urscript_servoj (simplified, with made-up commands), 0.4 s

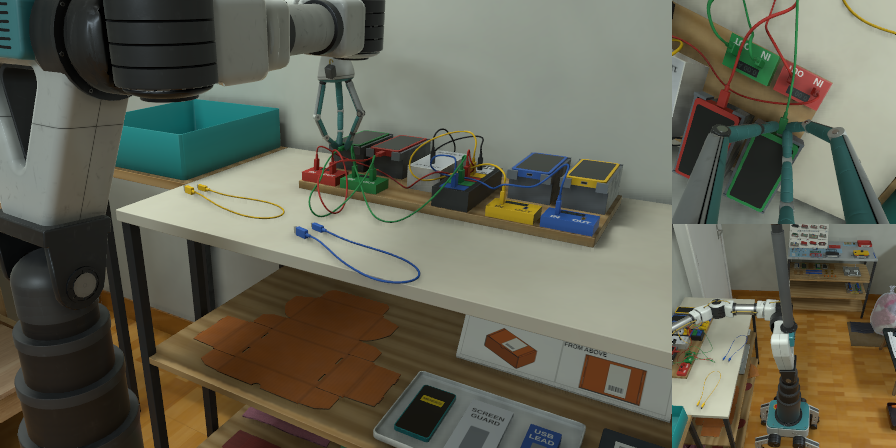R joints 96 3 -88 57 86 -95 -32, 730 12 82, 0 -9 -100, 7 99 -9, 7, tips 0 -15 199, 8 4 199, 2 5 194. Torso joints 273. Base. Camera -380 -700 403, 78 51 -36, 55 -84 0
servoj([1.6768, 0.0539, -1.5421, 0.9968, 1.5000, -1.6649, -0.5600])
rq_move(245)
set_thumb([0.000, -0.015, 0.199])
set_index([0.008, 0.004, 0.199])
set_middle([0.002, 0.005, 0.194])
set_torso([0.273])
set_base([0.000, 0.000, 0.0000])

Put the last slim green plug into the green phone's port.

servoj([1.6775, 0.0567, -1.5416, 1.0008, 1.4995, -1.6637, -0.5599])
rq_move(239)
set_thumb([0.000, -0.019, 0.199])
set_index([0.011, 0.004, 0.199])
set_middle([0.001, 0.005, 0.194])
set_base([0.000, 0.000, -0.0001])
